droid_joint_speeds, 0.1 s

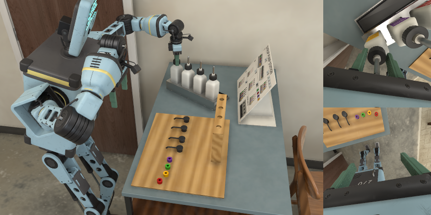R joints 130 41 -68 113 126 -115 85, 318 -181 433, 0 0 -100, 0 -100 0, 110. L joints 109 85 -90 99 -89 94 -148, 394 533 189, 0 1 -100, 29 -96 -1, 45. Torso joints 488. Base. Camera 741 -1183 1172, -20 77 -60, 97 23 -4

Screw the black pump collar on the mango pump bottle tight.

[0.00, 0.00, 0.00, 0.00, 0.00, 0.00, 0.00, 0.00, 0.00, 0.00, 0.00, 0.00, 0.00, 0.00, 0.00, 0.50, 0.000, 0.000, 0.000, 0.00]
